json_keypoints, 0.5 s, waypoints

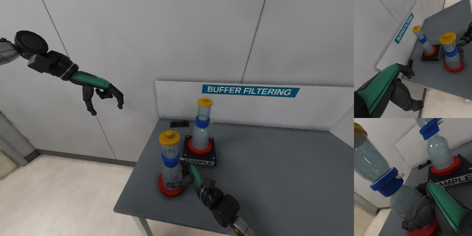R 426 62 73, 12 93 -34, 99 -13 0, 84, tips 15 -1 124, 21 97 125, 3 98 125, -13 98 122, -27 93 108. L 500 303 327, 0 0 -100, -65 76 0, 71, tips 15 -4 124, 23 -90 125, 6 -89 125, -10 -40 66, -21 -40 59. Base. Camera 149 9 532, 83 9 -55, 10 -99 -1
{"right": {"points": [412.1, -50.1, 114.1, 375.0, 68.4, 73.2, 478.0, 55.1, 72.9], "thumb": [14.6, -1.3, 124.1], "index": [21.0, 97.4, 125.4], "middle": [3.5, 97.7, 125.4], "ring": [-12.6, 98.2, 121.8], "little": [-27.2, 92.9, 107.9]}, "left": {"points": [500.4, 303.2, 447.3, 471.1, 337.7, 327.3, 529.8, 268.5, 327.3], "thumb": [15.1, -3.7, 124.5], "index": [23.4, -89.6, 125.3], "middle": [6.3, -89.4, 125.1], "ring": [-10.4, -40.3, 66.0], "little": [-21.3, -39.5, 59.3]}, "base": [0.0, 0.0, 0.000]}

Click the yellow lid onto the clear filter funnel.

{"right": {"points": [400.4, -127.2, 142.1, 358.3, -7.6, 101.0, 473.2, -23.5, 100.8], "thumb": [15.5, -12.7, 123.1], "index": [21.0, 105.8, 124.5], "middle": [3.5, 105.7, 125.4], "ring": [-12.6, 106.1, 121.8], "little": [-27.7, 104.4, 102.2]}, "left": {"points": [500.5, 303.0, 447.3, 471.2, 337.7, 327.3, 529.9, 268.4, 327.3], "thumb": [15.0, -3.6, 124.5], "index": [23.6, -90.2, 125.3], "middle": [6.3, -89.2, 125.1], "ring": [-10.4, -40.3, 65.4], "little": [-21.0, -39.6, 59.4]}}
